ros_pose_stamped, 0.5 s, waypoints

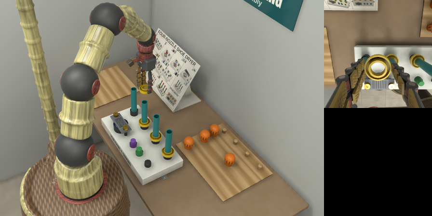R 416 484 1012, 0 -1 -100, 28 -96 1, 57. Base. Camera 27 -809 2144, 25 68 -69, 95 -31 4
pose: {position: {x: 0.4155, y: 0.4845, z: 1.0119}, orientation: {x: 0.990, y: 0.139, z: 0.000, w: 0.004}}
gripper: {position: 0.0572}
base: {forward: 0.0000, left: 0.0000, turn_left: 0.000}

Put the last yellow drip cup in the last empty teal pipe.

pose: {position: {x: 0.3689, y: 0.5265, z: 1.0056}, orientation: {x: 0.991, y: 0.131, z: -0.005, w: 0.003}}
gripper: {position: 0.0536}
base: {forward: 0.0001, left: 0.0000, turn_left: 0.000}
